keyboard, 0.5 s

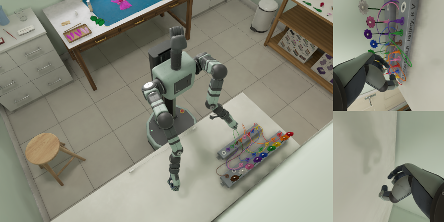R -13 1514 326, -52 76 -38, 58 -1 -82, 12, tips 14 22 91, 15 57 92, 5 37 63, -8 34 55. L 428 1447 733, 56 78 29, -45 -1 90, 13, tips 15 -22 91, 15 -57 92, 5 -37 62, -8 -34 55. Base. Camera 1570, -2 86 50, 100 3 0

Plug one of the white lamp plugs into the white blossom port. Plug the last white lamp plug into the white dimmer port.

R> r1 w1 L> w1 B -64 -43 0.0
